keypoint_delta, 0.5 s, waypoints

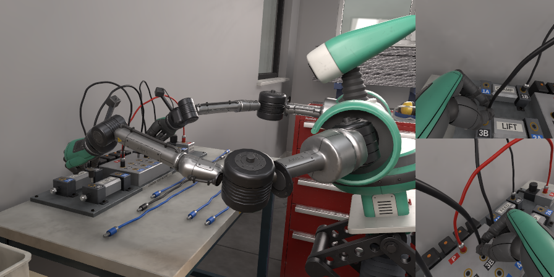R -209 291 1231, -70 71 -6, -9 -1 100, 0, tips 15 40 126, 16 56 127, 6 45 62, -10 43 56, -22 42 51. L -305 295 960, 4 71 70, 100 0 -6, 0, tips 16 -36 125, 16 -53 126, 7 -44 68, -10 -42 60, -21 -40 54. Base. Camera 413, 1 21 98, 100 -5 0

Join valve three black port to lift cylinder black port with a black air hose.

R502509500500500500500500500t503533485i507464482m500500501r500500500l501499501 L500508501499500500499500500t500492498i502511497m500500500r500500500l500500500 B500500500
